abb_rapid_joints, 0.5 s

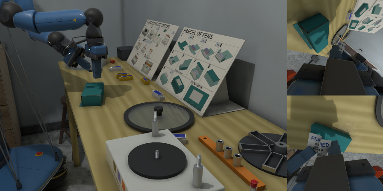R joints -6 33 62 0 -95 -40, 623 -162 107, 0 -1 -100, 72 -69 0, 0. L joints -38 7 81 -26 -29 142, 572 -109 119, 81 -36 -47, 55 16 82, 0. Torso joints 765. Base. Camera 991 -1143 413, -17 92 -36, 98 18 -1
T_ROB_R: MoveAbsJ [-5.9,32.6,61.9,-0.3,-94.6,-40.4], vmax, fine, tool0;
T_ROB_R: g_MoveTo 0.0;
T_ROB_L: MoveAbsJ [-38.1,6.9,81.1,-26.4,-29.4,141.6], vmax, fine, tool0;
T_ROB_L: g_MoveTo 0.0;
Set_torso [764.5];
Set_base [0.0,0.0,0.0];

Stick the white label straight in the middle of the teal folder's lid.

T_ROB_R: MoveAbsJ [-5.8,32.6,61.8,-0.3,-94.6,-40.4], vmax, fine, tool0;
T_ROB_L: MoveAbsJ [-39.0,9.3,74.1,-30.8,-25.4,147.0], vmax, fine, tool0;
Set_base [0.0,0.1,0.0];
